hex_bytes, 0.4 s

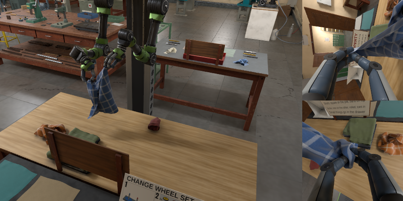R -385 719 1351, 13 68 -72, -99 17 -1, 0, tips 0 -7 145, 12 3 147, -12 3 147. L -244 576 1298, -48 35 -80, 12 93 33, 0, tips 0 0 143, 12 -6 149, -12 -2 146. Base. Camera 1832, 2 53 85, 100 -3 0

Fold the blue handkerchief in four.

7F67F980A800800800FFF8008008008008008008008008008117DF7FB80B7FC821FFF800800800800800800800800800800800800
